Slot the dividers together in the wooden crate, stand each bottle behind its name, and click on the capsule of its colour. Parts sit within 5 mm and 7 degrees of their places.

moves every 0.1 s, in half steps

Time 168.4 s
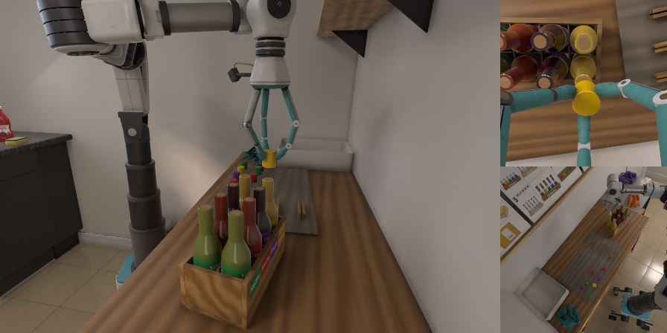C518 R513537400501600501578498563024t500485699i517510699m483511699e420471396

R492542498
R493536501502500496500
R496530503
R498526504
R499528502
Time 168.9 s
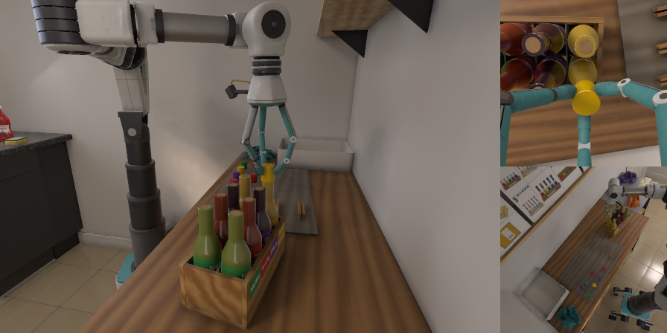C518 R512545400503600503578496563024t500485699i517510699m483511699e417471396

R497532501
R496536503
R496534503
R496528503
R496524503i465481483m534480484
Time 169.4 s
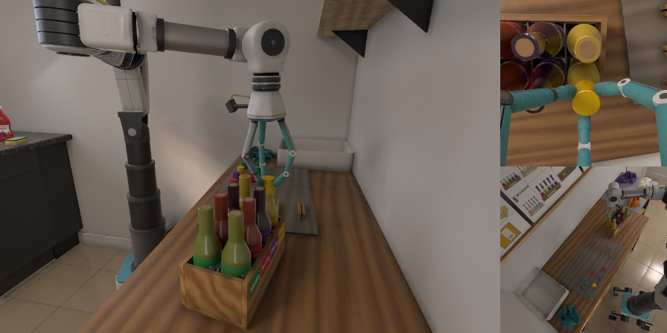C518 R512552400503600503578496563024t500485699i517510699m483511699e417472396

R496522503
R496524503
R498524504500500500500
R498520504t500526489i468481485m533480485
R498508504
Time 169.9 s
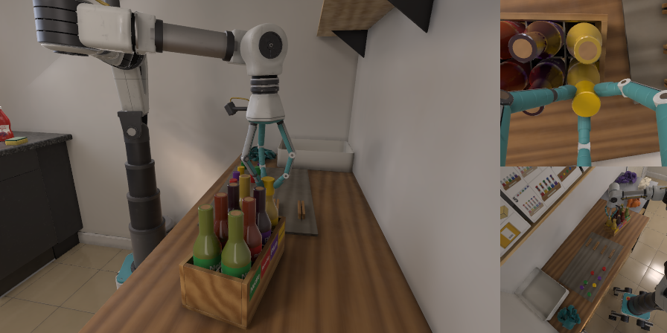C518 R512553400505600502578495563024t500485698i517510698m483511699e417472396

R496498503
R498492504
R498490504
R498490504
hold
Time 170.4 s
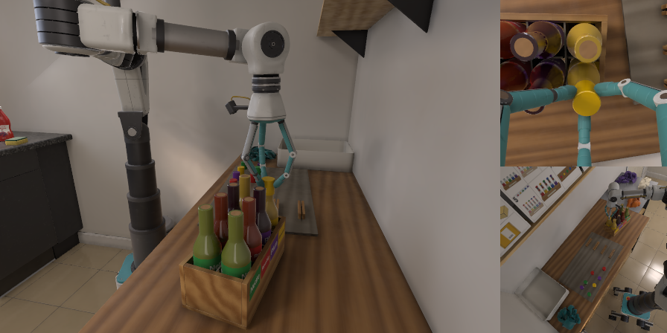C518 R512552400504600503578496563024t500485698i517510699m483511699e417472396

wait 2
R496494503t500519493i475485490m525485490
R496496503t500507498i491495497m509495497
Rt500499500i501500500m499500500
R496498503t500499500i501501500m499500500
Rt500499500i501501500m499501500
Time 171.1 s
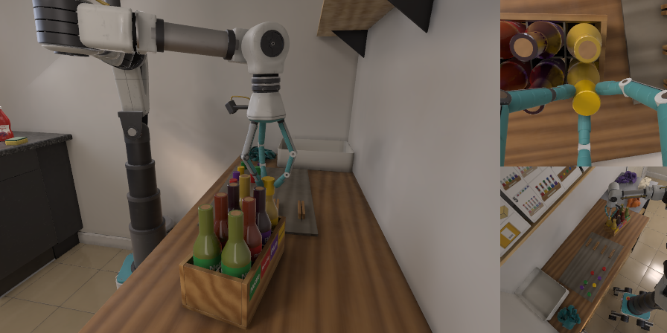C518 R512552400504600503578495563029t500483699i519511699m481512699e417472396

R496496503t500499500i501501500m499501500
R496480503t500493500i504502500m495503500
R498464504t500484500i509505500m490505500
R498452504t500486501i509505500
R497450510i506503500m495502500
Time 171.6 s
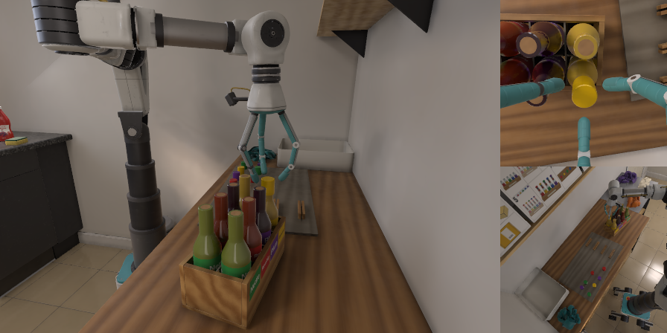C518 R513548400504600503578495563052t500468699i527516699m472517699e417471396

R496454530
R497460555t500499500
R493466586
R490476609499500502500
R483490623
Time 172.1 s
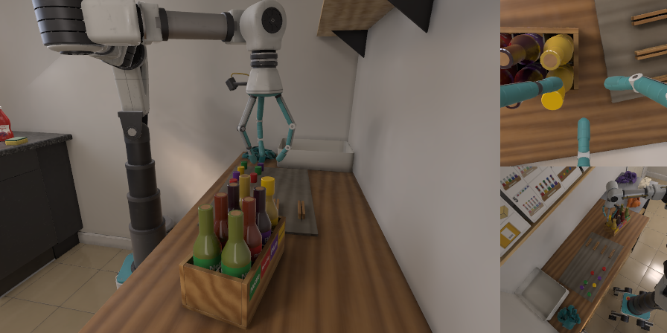C518 R512540415504600502578496563056t500466699i530517699m471517699e418471396

R477504630
R472522627
R467534624501500503500
R464546621
R463552618
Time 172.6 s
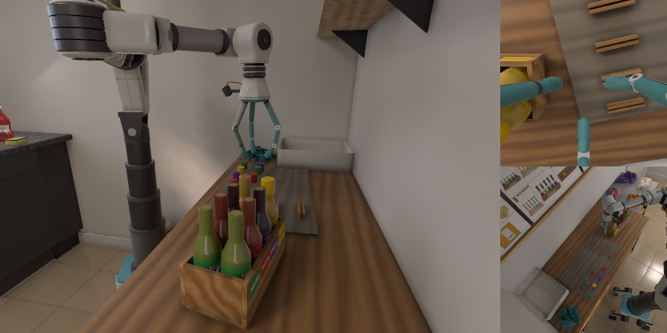C518 R506547442502600501578497563056t500466699i530517699m471517699e423474397

R462554615499500502500
R460556614
R461554617
R460554616e544528520
R460548619e550532525
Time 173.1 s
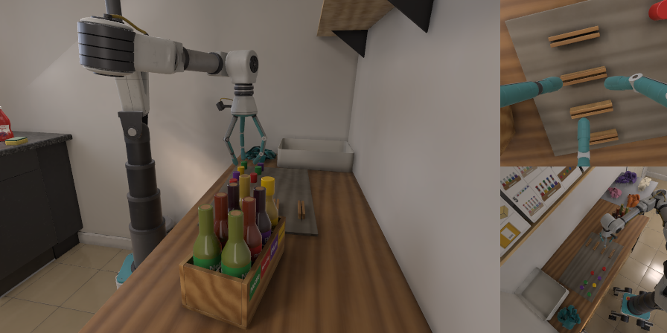C518 R498559467502600501578498563056t500466699i530517699m471517699e431481401

R462544620499500502500
R463542622
R463540622
R465542623
R467544620
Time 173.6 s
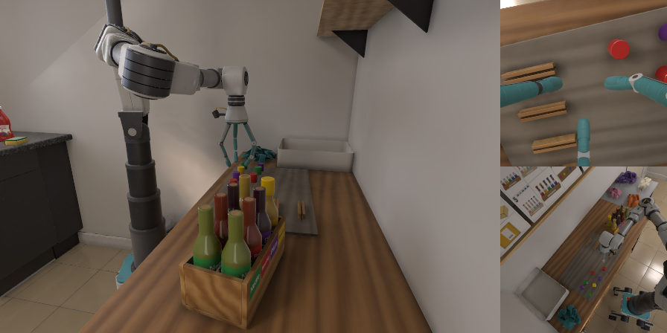C518 R491569493501600500578499563056t500466699i530517699m471517699e447492411

R469554610501500503500
R476560593
R482560563
R488552537
R493532514
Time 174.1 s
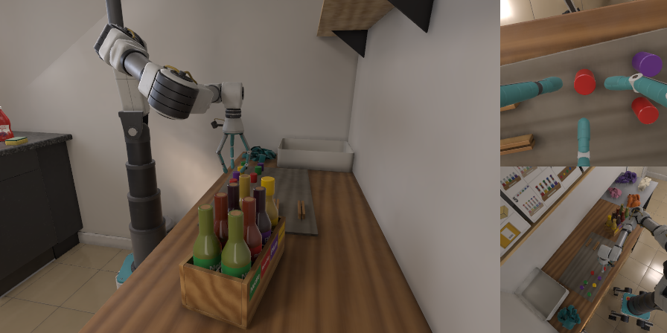C518 R487581508499600500578501563056t500466699i530517699m471517699e456504422

R496514504
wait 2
R498498504
hold
R498504504t500505500i496498500m504497500
R497518501
